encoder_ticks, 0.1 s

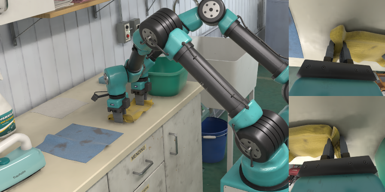R joints -20 49 90 -21 48 26, 674 -56 914, 0 7 -100, 15 -99 -6, 18. L joints -14 43 99 -24 44 42, 650 133 914, 2 -6 -100, 16 -99 6, 19. Camera -382 1383 1635, 54 -76 -36, -83 -56 -7
1823,2604,3077,1812,2597,2343,18,1885,2536,3177,1774,2545,2521,19

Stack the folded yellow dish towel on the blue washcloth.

1823,2609,3081,1808,2589,2348,10,1884,2543,3180,1769,2540,2528,10
